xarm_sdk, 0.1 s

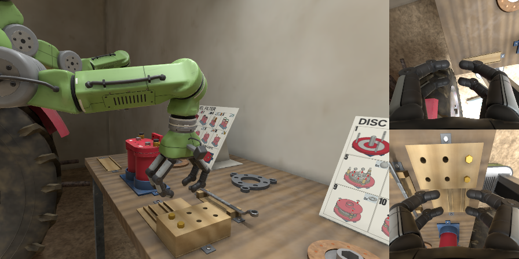R 444 -284 890, 0 11 -99, -100 0 0, 44, tips 18 -31 130, 18 29 131, -18 29 130, -18 -29 131. L 529 458 1032, 0 0 -100, -24 -97 0, 15, tips 19 15 131, 18 -16 131, -18 -15 131, -18 16 131. Base. Camera 195 -734 1109, 54 83 -14, 84 -54 2
right.set_servo_cartesian([444.2, -284.4, 889.9, 180.0, 6.2, -89.9])
right.set_gripper_position(299)
right.move_thumb(18.4, -31.4, 130.5)
right.move_index(18.4, 28.9, 130.5)
right.move_middle(-18.4, 29.0, 130.4)
right.move_ring(-18.4, -29.1, 130.8)
left.set_servo_cartesian([528.7, 457.6, 1032.2, 179.8, 0.2, -13.7])
left.set_gripper_position(101)
left.move_thumb(18.7, 15.5, 130.7)
left.move_index(18.4, -15.5, 131.0)
left.move_middle(-18.4, -15.4, 130.6)
left.move_ring(-18.4, 15.7, 130.8)
base.move(0.0, 0.0, 0.0)

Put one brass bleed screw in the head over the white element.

right.set_servo_cartesian([434.5, -286.8, 888.5, 180.0, 6.7, -89.9])
right.set_gripper_position(252)
right.move_thumb(18.4, -28.4, 130.6)
right.move_index(18.4, 23.9, 130.5)
right.move_middle(-18.4, 24.0, 130.4)
right.move_ring(-18.4, -24.0, 130.9)
left.set_servo_cartesian([528.8, 457.8, 1032.1, 179.8, 0.2, -13.7])
left.set_gripper_position(102)
left.move_thumb(18.7, 15.9, 130.7)
left.move_index(18.4, -15.6, 130.9)
left.move_middle(-18.4, -14.7, 130.6)
left.move_ring(-18.4, 15.8, 130.8)
base.move(0.0, 0.1, 0.0)
